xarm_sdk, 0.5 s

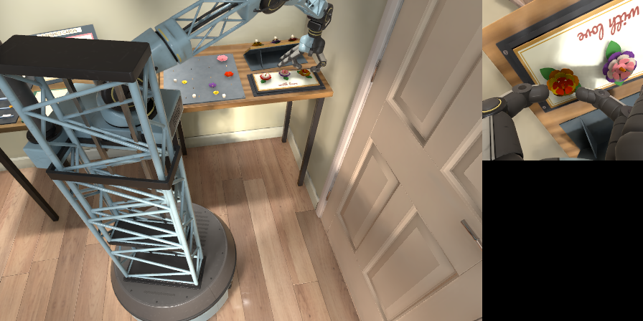R 726 -567 852, 2 6 -100, 17 98 6, 39, tips 0 -32 158, 30 125 157, 0 30 160, -30 124 157. Camera -615 -398 1691, 65 7 -75, 11 -99 0
arm.set_servo_cartesian([726.1, -567.5, 851.8, 176.7, 0.5, 170.2])
arm.set_gripper_position(218)
arm.move_thumb(0.0, -32.5, 157.8)
arm.move_index(30.3, 124.5, 157.1)
arm.move_middle(0.0, 29.9, 160.0)
arm.move_ring(-30.3, 124.5, 157.0)

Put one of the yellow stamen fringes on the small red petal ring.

arm.set_servo_cartesian([697.9, -504.9, 882.2, 177.4, 0.3, 173.9])
arm.set_gripper_position(217)
arm.move_thumb(0.0, -31.8, 157.9)
arm.move_index(30.3, 125.1, 157.1)
arm.move_middle(0.0, 30.1, 160.0)
arm.move_ring(-30.3, 124.2, 157.3)
